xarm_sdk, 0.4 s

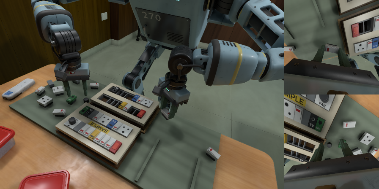R 530 -160 104, 0 1 -100, 64 -77 0, 52. L 432 191 111, 0 0 -100, -53 -85 0, 42. Base. Camera 869 272 519, -72 -31 -62, -47 88 9
right.set_servo_cartesian([529.6, -160.4, 104.4, -179.9, -0.4, 39.6])
right.set_gripper_position(400)
left.set_servo_cartesian([431.7, 190.7, 111.4, 179.9, 0.3, -32.0])
left.set_gripper_position(323)
base.move(0.0, 0.0, 0.0)

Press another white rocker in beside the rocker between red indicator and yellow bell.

right.set_servo_cartesian([574.7, -261.8, 83.2, -179.8, 0.1, 9.5])
left.set_servo_cartesian([448.3, 86.2, 109.6, 180.0, 0.0, -74.0])
left.set_gripper_position(238)
base.move(-0.1, 0.0, 0.0)
